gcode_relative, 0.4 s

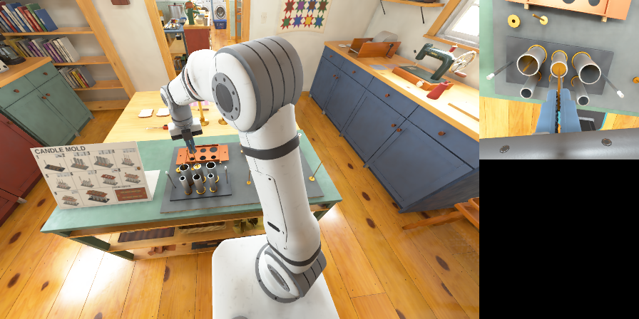R 497 280 268, 0 0 -100, 22 -98 0, 3. Base. Head -7 49. Camera 1 141 739, 65 -8 -75, -12 -99 0

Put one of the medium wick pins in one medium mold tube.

G91 G1 X-0.2 Y0.2 Z-44.6 A0.0 B0.0 C0.0 S0.2
